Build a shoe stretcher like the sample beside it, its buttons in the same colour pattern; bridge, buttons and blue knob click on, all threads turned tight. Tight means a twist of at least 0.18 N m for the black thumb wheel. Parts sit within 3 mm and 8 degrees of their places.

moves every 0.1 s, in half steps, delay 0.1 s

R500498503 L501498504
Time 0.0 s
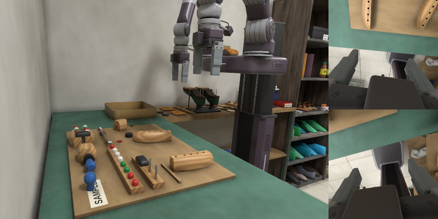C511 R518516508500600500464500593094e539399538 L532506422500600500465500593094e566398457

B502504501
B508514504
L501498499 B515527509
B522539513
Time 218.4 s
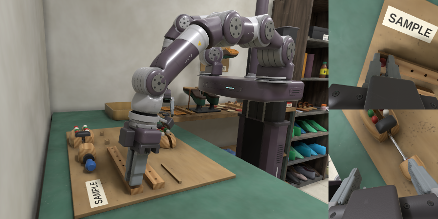C511 R497556490503577436400500495094e521448531 L483567364486599490442500581015e539474405

L529456585503462497500
L537464610503448497500
L541476620506440497500
L543484624506436497500
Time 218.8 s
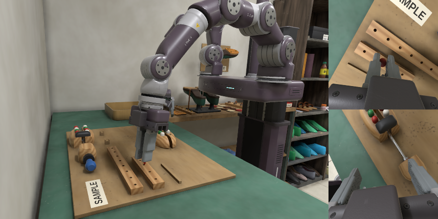C511 R497556490503577436400500495094e521448531 L489560382490599488420500561015e539458413

L541484623503436497500
L541486623503438497500
L541486623503436497500
L543484624500436497500
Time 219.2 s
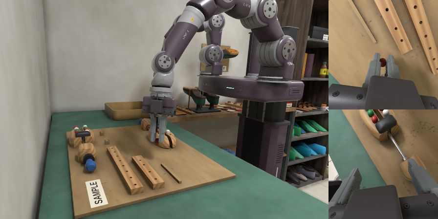C511 R497556490503577436400500495094e521448531 L497557407497599486402500519015e540446428

L543484624499436499500
L541488620499438499500
Re501500501 L539492609499444499500e502482564
L529500579499460499500
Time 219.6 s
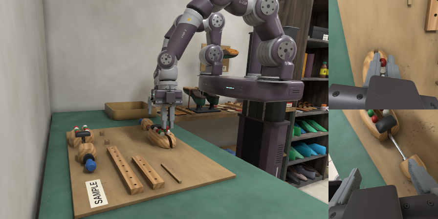C511 R497556490503577436400500495094e521448531 L504554430504599484402500479015e542440444

L517508548500476500500
L509510523
hold
hold
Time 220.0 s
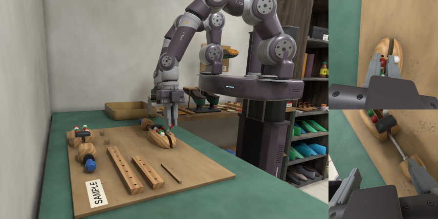C511 R497556490503577436400500495094e521448531 L508555442507598484408501460015e542440451

hold
L501512499
L501524499
L501524499
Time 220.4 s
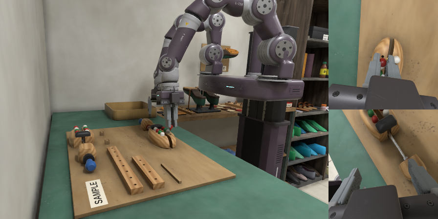C511 R497556490503577436400500495094e522448531 L508557442508599485408501460015e541440451

L503518500
L503516500
L503516500
L501518499
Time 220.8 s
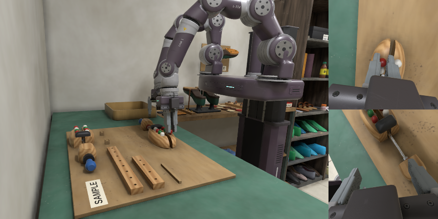C511 R497556490503577436400500495094e522448531 L508561442508599484409501460015e539444451

L501518499
L503520500
L503526500
hold
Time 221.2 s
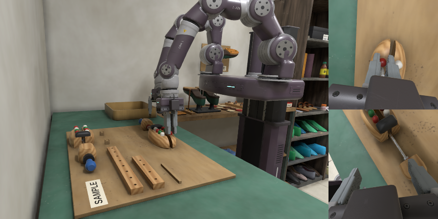C511 R498556491503577436400500495094e521448531 L508563442507598484408500460015e539445451

hold
L501512499
L503504500
L503496500
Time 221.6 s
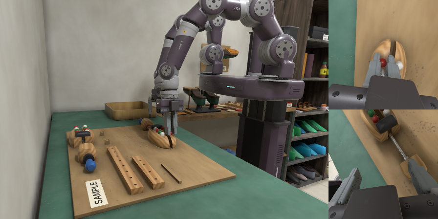C511 R497556490503577436400500495094e521448531 L508563442507599484408500460015e538446451

L503492500
L503490500
L503492500
hold
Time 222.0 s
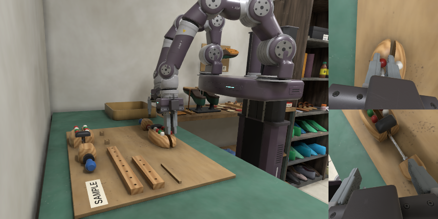C511 R497556490503577436400500495094e522448531 L508562442508598484408501460015e539445451

hold
L501502499
L501508499500500500510
L503506500499500501507
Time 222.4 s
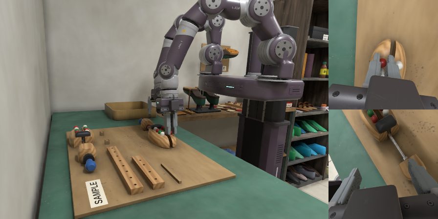C511 R497556490503577436400500495094e522448531 L508563441508598484408501460015e539445451

hold
hold
hold
L503496500
L503488500
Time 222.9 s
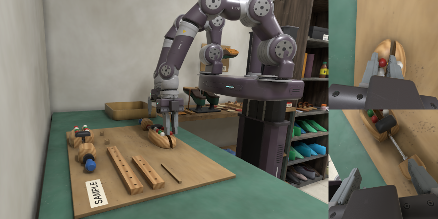C511 R497556490503577436400500495094e522448531 L508563441507598484408500460022e539446451

L501478499
L504468496503502500519
L514458477507520499500
L524452456510540499500
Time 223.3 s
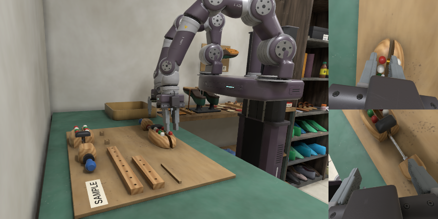C511 R497556490503577436400500495094e522448531 L509558441507599485408500462040e540442450

L532456439513556499500
L534466432516564499500
L534472432516566499500
L532476436513564501500
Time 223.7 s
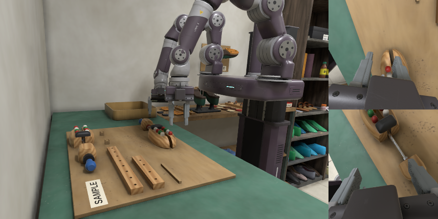C511 R497556490503577436400500495094e522448531 L515550428503600494400503503041e548433441

L525480452508550503500
L518486470507532501500
L508492486503516500500
L504498496
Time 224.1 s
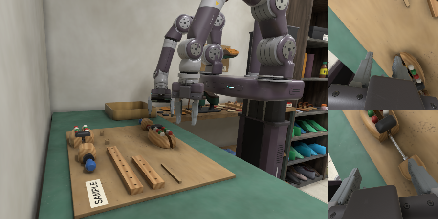C511 R497556490503577436400500495094e522448531 L519546419500600500406500534041e553429433

hold
hold
R489488511504494501500
R472480526510488504460
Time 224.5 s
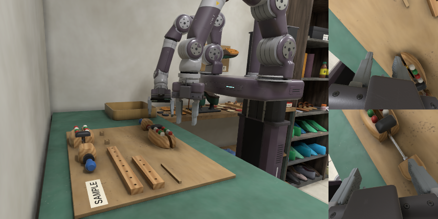C511 R497556491504577436400500495094e522448531 L519546419500600500406500534041e553429432

R444482545517478506460
R421490562524470507461
R408508572527464507500
R411526572527464504500
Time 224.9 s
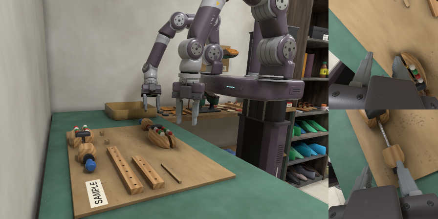C511 R484553501510585448403498477051e515445533 L519546419500600500406500534041e553429432

R438536554521472504500
R468536530514482503500
R490522513
R499508504504498501500
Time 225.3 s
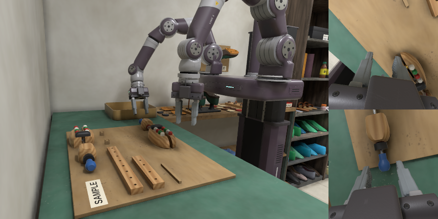C511 R472559510517591461408500460051e504451534 L519546419500600500406500534041e554429432

hold
R501498499
hold
hold
hold
